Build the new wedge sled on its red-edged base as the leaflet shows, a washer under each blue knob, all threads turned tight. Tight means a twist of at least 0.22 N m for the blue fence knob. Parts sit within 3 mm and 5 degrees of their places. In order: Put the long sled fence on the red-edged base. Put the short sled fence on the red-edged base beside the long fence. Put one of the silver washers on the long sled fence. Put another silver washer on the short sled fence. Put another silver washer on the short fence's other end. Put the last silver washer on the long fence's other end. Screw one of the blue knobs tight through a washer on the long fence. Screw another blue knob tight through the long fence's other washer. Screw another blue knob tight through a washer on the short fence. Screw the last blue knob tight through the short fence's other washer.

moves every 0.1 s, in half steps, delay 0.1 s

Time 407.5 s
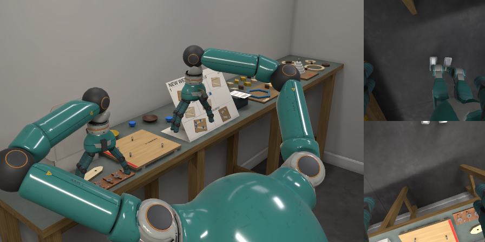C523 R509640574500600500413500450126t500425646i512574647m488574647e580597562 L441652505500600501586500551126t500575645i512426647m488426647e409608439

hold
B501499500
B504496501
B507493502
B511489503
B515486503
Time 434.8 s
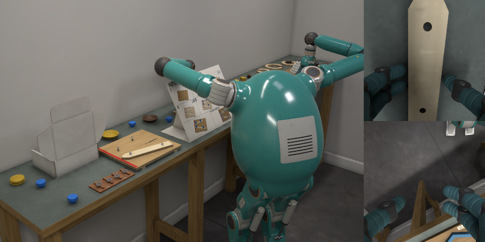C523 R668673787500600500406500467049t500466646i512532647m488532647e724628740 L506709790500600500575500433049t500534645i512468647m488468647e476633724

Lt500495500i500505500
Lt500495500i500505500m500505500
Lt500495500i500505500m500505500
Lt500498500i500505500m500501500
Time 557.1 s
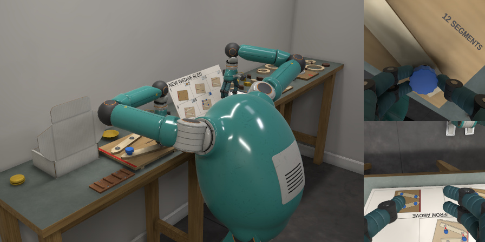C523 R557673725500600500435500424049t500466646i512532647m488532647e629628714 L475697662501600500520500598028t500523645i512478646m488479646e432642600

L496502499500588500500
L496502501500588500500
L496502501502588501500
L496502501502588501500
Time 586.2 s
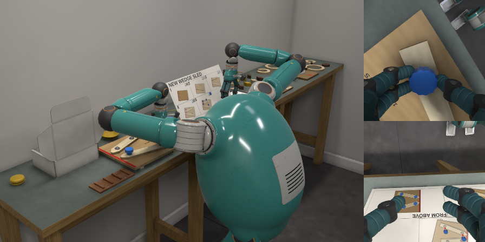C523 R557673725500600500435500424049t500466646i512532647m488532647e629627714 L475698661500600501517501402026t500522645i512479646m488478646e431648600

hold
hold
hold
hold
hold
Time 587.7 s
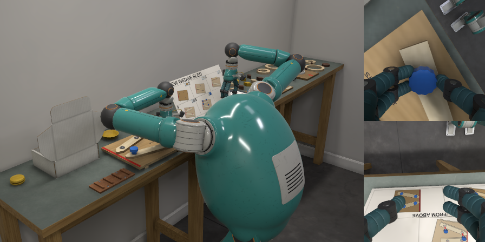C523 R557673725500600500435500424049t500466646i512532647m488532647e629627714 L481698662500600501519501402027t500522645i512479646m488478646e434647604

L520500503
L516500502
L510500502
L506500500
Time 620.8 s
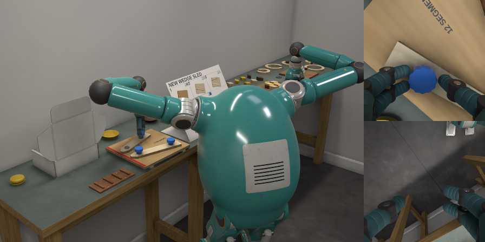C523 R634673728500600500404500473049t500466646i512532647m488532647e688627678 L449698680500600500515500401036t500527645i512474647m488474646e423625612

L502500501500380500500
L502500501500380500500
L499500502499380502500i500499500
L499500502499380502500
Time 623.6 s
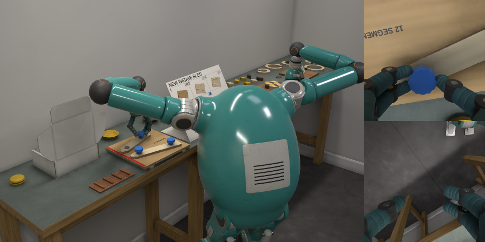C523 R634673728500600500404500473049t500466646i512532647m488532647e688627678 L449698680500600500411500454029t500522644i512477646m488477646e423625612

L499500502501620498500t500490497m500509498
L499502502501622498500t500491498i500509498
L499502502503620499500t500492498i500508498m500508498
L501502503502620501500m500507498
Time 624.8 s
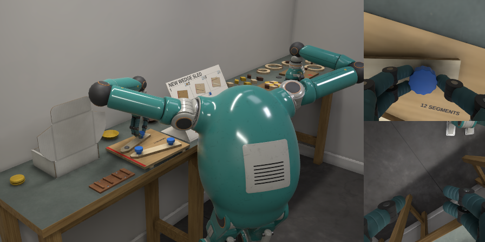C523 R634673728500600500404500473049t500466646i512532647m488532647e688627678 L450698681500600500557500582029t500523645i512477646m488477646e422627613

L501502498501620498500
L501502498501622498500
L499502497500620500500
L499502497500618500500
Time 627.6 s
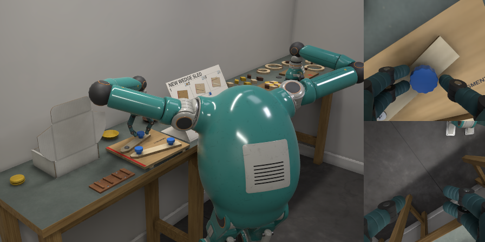C523 R634673728500600500404500473049t500466646i512532647m488532647e688627678 L450698681500600500594500534038t500528645i512473647m488473647e422627612

L497500501500380500500
L498500499498382499500
L498500499498382499500
L497502501499380502500
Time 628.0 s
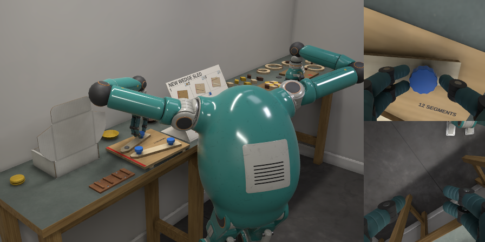C523 R634673728500600500404500473049t500466646i512532647m488532647e688627678 L449698681500600500533500595038t500528645i512473647m488473647e422627612

L498502499499380502500
L498500499500380500500
L498498499500380500500
L498500499499382502500t500496500i500505500m500505500
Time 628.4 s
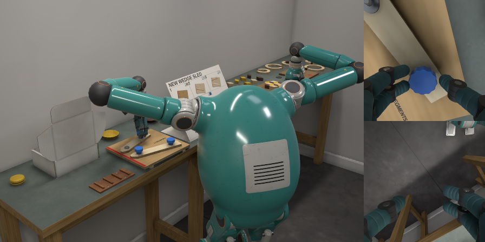C523 R634673728500600500404500473049t500466646i512532647m488532647e688627678 L449698681500600500447500585038t500528645i512473647m488473647e422627612

L501500498497380501500i500506500
L501500498500390500500t500496501i500506500m500501500
L498500499500430500500t500496500i500506499
L498500499500476500500t500496499i500504499m500505499
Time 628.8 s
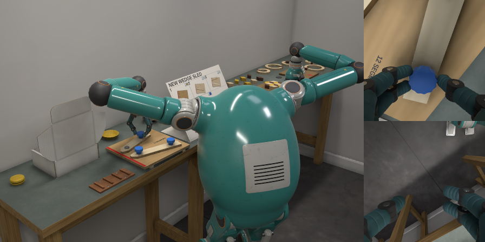C523 R634673728500600500404500473049t500466646i512532647m488532647e688627678 L449698680500600500401500515031t500525646i512477647m488476647e422626612

L499500502t500488495i500511496m500514496
L499500502500500500500t500480492i500517494m500520494
Lt500477490i500520492m500522492
Li500519493m500521493
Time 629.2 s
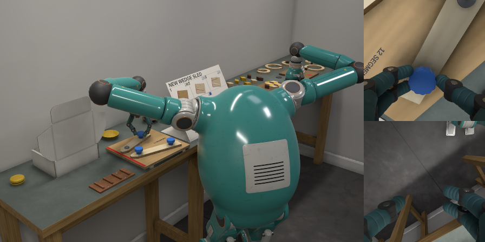C523 R634673728500600500404500473049t500466646i512532647m488532647e688627678 L449698680500600500400500504028t500522645i512478647m488476647e423626612

L499500502500506500500
L499504504500538500500
L497510503502572501500t500480492i500517494m500518494
L497514501503588499500t500484494i500514495m500515495
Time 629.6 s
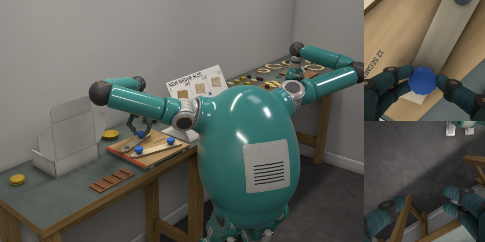C523 R634673728500600500404500473049t500466646i512532647m488532647e688627678 L449698680500600499401500515027t500522645i512479646m488477647e422627612

L497514501500592500500t500482493i500516495m500517494
L497514503498594499500t500479491i500518494m500520493
L497514503500594500500t500478491
L497514501500594500500i500519494
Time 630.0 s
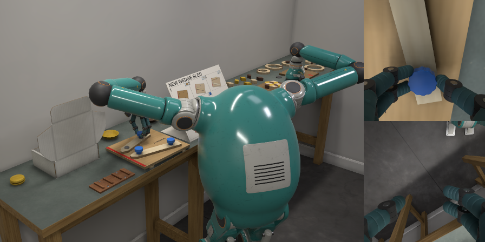C523 R634673728500600500404500473049t500466646i512532647m488532647e688627678 L449698681500600500431500572027t500522644i512478646m488477646e422628612

L497514501500592500500
L497514501500592500500
L497512501500592500500
L497514501500594500500
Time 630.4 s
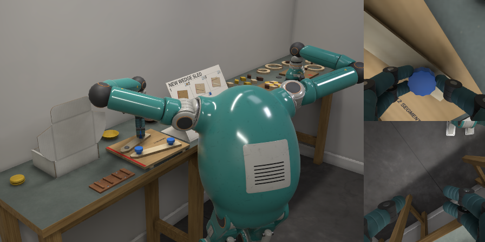C523 R634673728500600500404500473049t500466646i512532647m488532647e688627678 L449698681500600500492500600027t500522644i512479646m488477646e422629613

L497514501501594498500
L496514501501592498500
L496514501500592500500
L496514501500584500500
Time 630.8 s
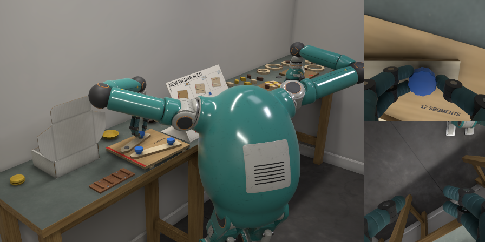C523 R634673728500600500404500473049t500466646i512532647m488532647e688627678 L449699681500600500557500582027t500522644i512479646m488477646e421630613

L495514502500570500500
L495514502500560500500
L495514502500556500500
L495514502500556500500
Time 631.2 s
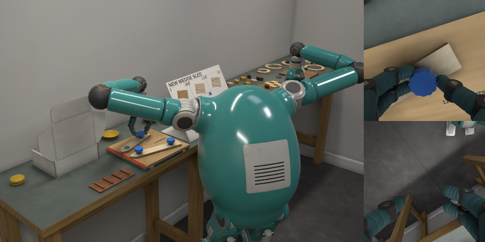C523 R634673728500600500404500473049t500466646i512532647m488532647e688627678 L450699681500600500591500542027t500522644i512480646m488477646e421631613

L495514502500556500500
L495514502501556498500
L495514502501556498500
L495514502500554500500
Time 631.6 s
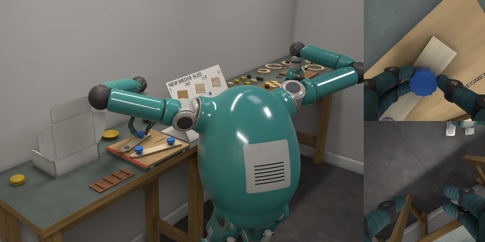C523 R634673728500600500404500473049t500466646i512532647m488532647e688627678 L450699681500600500600500502027t500523644i512480646m488478646e421631613

L497514503500554500500
L497514503500556500500
L497514503500558500500
L497514503500556500500
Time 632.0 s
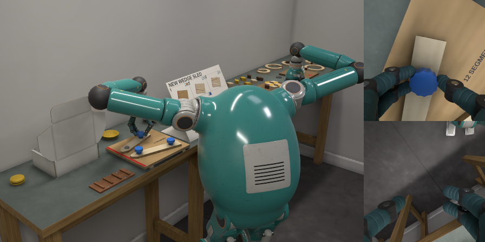C523 R634673728500600500404500473049t500466646i512532647m488532647e688627678 L450699681500600500593500463027t500523644i512481646m488478645e421631613

L497514503501556498500
L497514503501556498500
L497514501500556500500
L497512501500548500500
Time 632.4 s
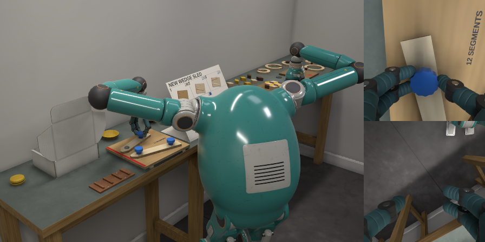C523 R634673728500600500404500473049t500466646i512532647m488532647e688627678 L450699681500600500571500430027t500524644i512481646m488479645e421631613

L497514503500534500500
L497514503500524500500
L497514501500522500500
L497502501500496500500
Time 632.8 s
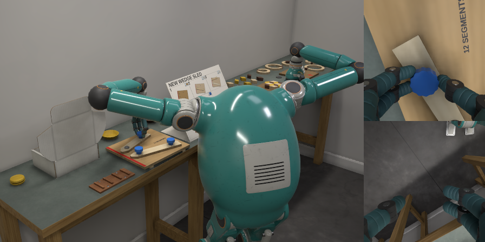C523 R634673728500600500404500473049t500466646i512532647m488532647e688627678 L450699681500600500551500414027t500524644i512481646m488479645e421631613

hold
hold
hold
hold
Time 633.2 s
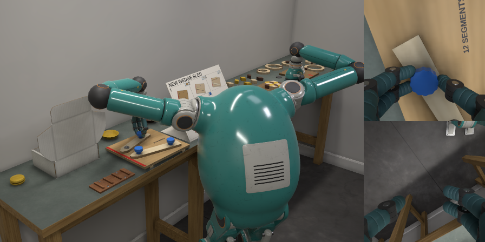C523 R634673728500600500404500473049t500466646i512532647m488532647e688627678 L450699681500600500553500415027t500524645i512481646m488479646e421630613

Lt500483494i500512496m500512496
L500504500498500499500t500495499i500504499m500504499
Lt500501500i500499500m500499500
Lt500502500i500498500m500498500
Lt500503500i500497500m500497500
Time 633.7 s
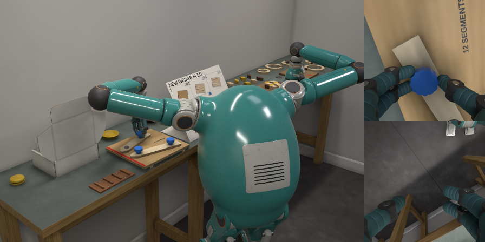C523 R634673728500600500404500473049t500466646i512532647m488532647e688627678 L450699681500600500553500415029t500525645i512480646m488478646e421632613

Lt500504500i500496500m500496500
hold
L500500500t500501500i500495500
Lm500498500
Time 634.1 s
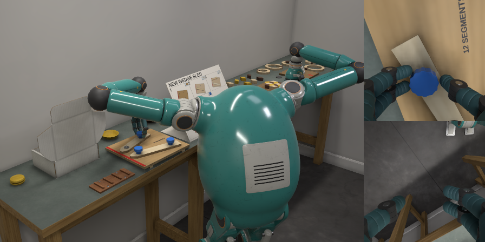C523 R634673728500600500404500473049t500466646i512532647m488532647e688627678 L450699681500600500553500415037t500529645i512476646m488474646e421632613

L500492500i500496500
L500480500t500501500m500498500
L501462509500496500500
L501446520500488500500
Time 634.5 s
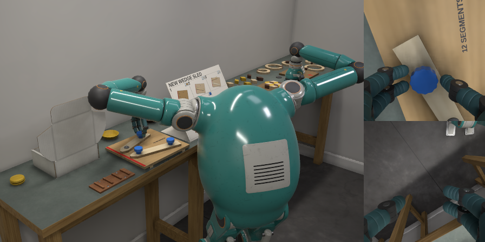C523 R634673728500600500404500473049t500466646i512532647m488532647e688627678 L450697681500600500553500415040t500529645i512472646m488472646e421630613

L502446541500472500500
L503454563500458500500m500499501
L508460577498450499500
L511460593497440501500
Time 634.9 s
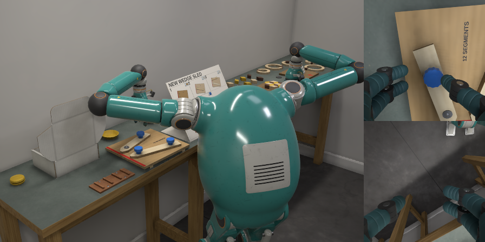C523 R634673728500600500404500473049t500466646i512532647m488532647e688627678 L450686689501600500568500427042t500530645i512471646m488471646e418643623

L515458607499428502500e521514624
L523466614501416503500e530472611
L532480618501408503500e536450600
L545504612501406503500e542446590
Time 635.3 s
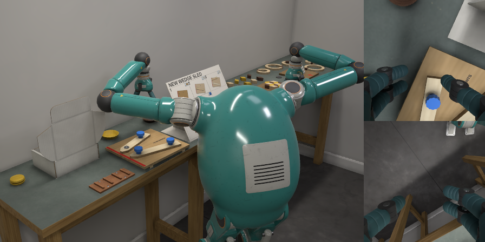C523 R634673728500600500404500473049t500466646i512532647m488532647e688627678 L453678711501600499596499471042t500530645i512471646m488470647e423646649

L559530602502404501500e545472586
L568546588504408501500e546504578
L573568575502414501500e548530574
L569564563504424501500
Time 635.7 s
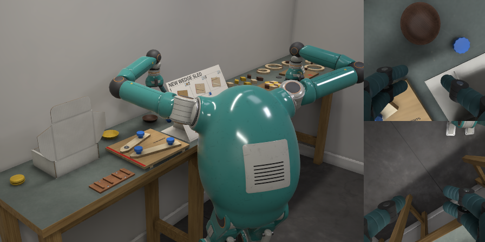C523 R634673728500600500404500473049t500466646i512532647m488532647e688627679 L466683733500600499592500540042t500530645i512471646m488470647e433641669

L560560551502434501500
L544542537502452501500
L526528522502470501500
L513514511503486499500
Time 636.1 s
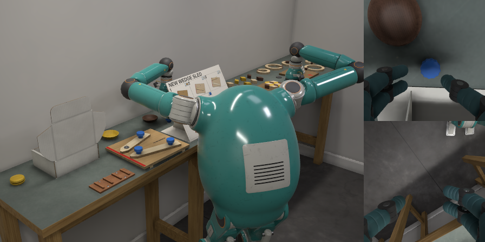C523 R634673728500600500404500473049t500466646i512532647m488532647e688627678 L478695745500600499563501578042t500530645i512471646m488470647e442646681

hold
hold
L501508498500500500500
L503518497
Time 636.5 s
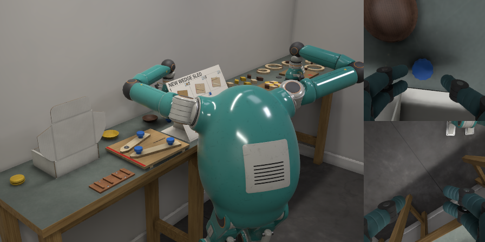C523 R634673728500600500404500473049t500466646i512532647m488532647e688627678 L480696746500600500558499582042t500530645i512471646m488470647e443647682

L505526498
L504528499
L503528499
L501526498
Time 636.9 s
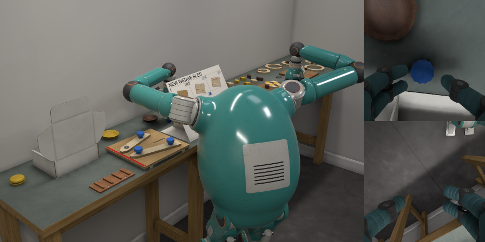C523 R634673728500600500404500473049t500466646i512532647m488532647e688627678 L481701746500600500558500582042t500530645i512471646m488470647e443650682

L500524500
L500518500
L500510500
hold
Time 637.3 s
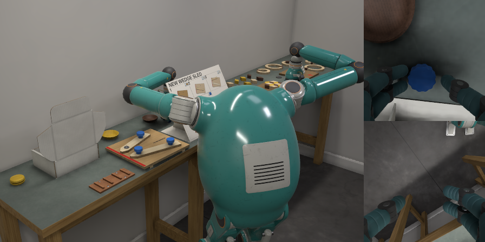C523 R634673728500600500404500473049t500466646i512532647m488532647e688627678 L481706746500600500558500582042t500530645i512471646m488470647e443652681

hold
Lt500497501i500504501m500505500
Lt500496501
Lt500496500i500505500m500505500
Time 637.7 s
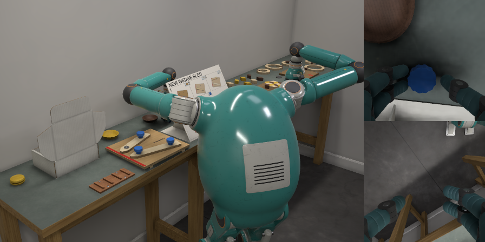C523 R634673728500600500404500473049t500466646i512532647m488532647e688627678 L481707746500600500558500582039t500529645i512472647m488472647e443653681

Lt500495500i500506500m500506500
Lt500498500i500502500m500501500
Lt500492498i500506498m500505498
Lt500485495i500511496m500510496
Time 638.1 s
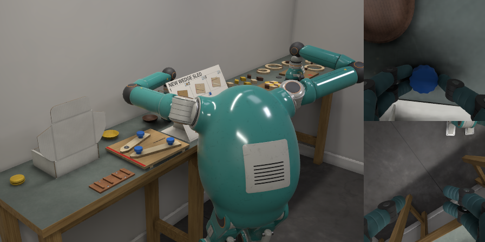C523 R634673728500600500404500473049t500466646i512532647m488532647e688627678 L481707746500600500558500582031t500525646i512477647m488477647e443653681

Lt500481493i500515495m500514495
hold
hold
L500488500m500513497
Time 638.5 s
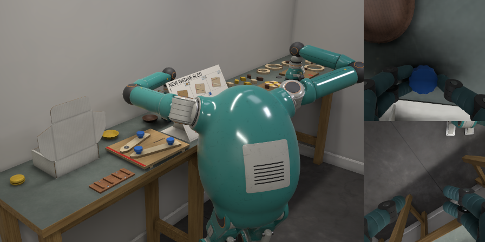C523 R634673728500600500404500473049t500466646i512532647m488532647e688627678 L481707746500600500558500582027t500523645i512478646m488478646e443653681

L498472499t500484494
L496450494500498500500
L487436483i500513496m500512496
L466440452500496500500
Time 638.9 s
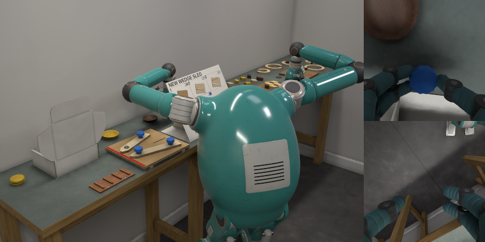C523 R634673728500600500404500473049t500466646i512532647m488532647e688627678 L480699745500600501557499582027t500523645i512478646m488479646e443650681

L447454422500494500500t500485495m500511497
L435470404498492499500i500512497
L431476401498492499500
L431482401498492499500t500486495
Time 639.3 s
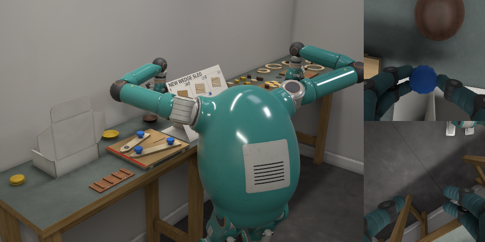C523 R634673728500600500404500473049t500466646i512532647m488532647e688627678 L468690728500600501553499585027t500523645i512478646m488478646e432644668

L433484402498492499500
L437486399498492499500m500510497
L439488397498492499500
L444492395498492499500t500487496i500511497
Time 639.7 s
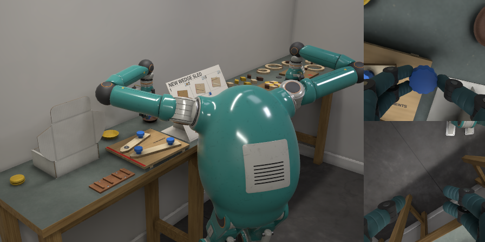C523 R634673728500600500404500473049t500466646i512532647m488532647e688627678 L454686706500600501548499588027t500523645i512478647m488478646e422638643

L450496391500492500500
L460502388500492500500
L467510384498492499500
L480518384498492499500e554432379
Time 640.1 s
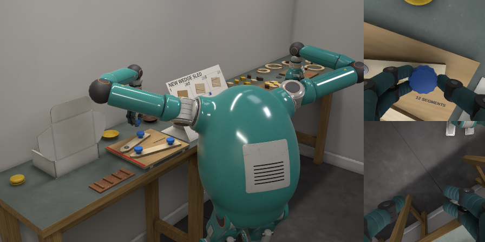C523 R634673728500600500404500473049t500466646i512532647m488532647e688627678 L444686683500600501543499590028t500523645i512478647m488478646e422625614

L492524387500494500500e563440389
L500524400500494500500e563454408
L498522416
L500518441498496499500
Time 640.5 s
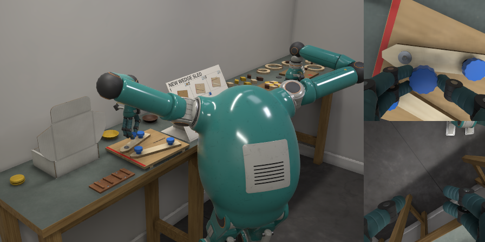C523 R634673728500600500404500473049t500466646i512532647m488532647e688627678 L443692660500600500538500592028t500523645i512478647m488478646e435612590

L500510466
L499504485
hold
hold
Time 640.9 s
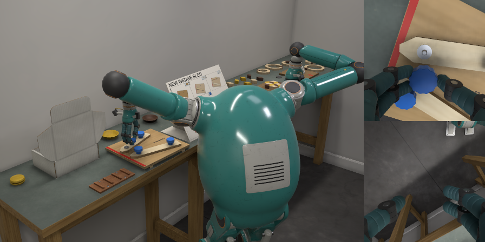C523 R634673728500600500404500473049t500466646i512532647m488532647e688627678 L443694653500600500537500593028t500523645i512478647m488478646e441608583

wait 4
L498500499
hold
Lt500488496i500510497m500509497
hold
L499500502
L492502504
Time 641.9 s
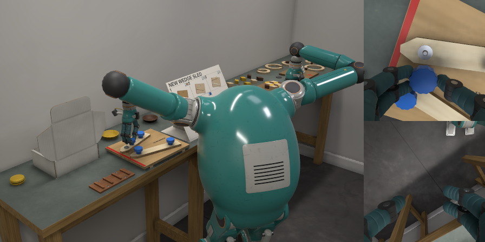C523 R634673728500600500404500473049t500466646i512532647m488532647e688627678 L442694653500600500537500593028t500523645i512478647m488478646e441608583

L485504507
L475506510
L470508513
L478508509502500501500
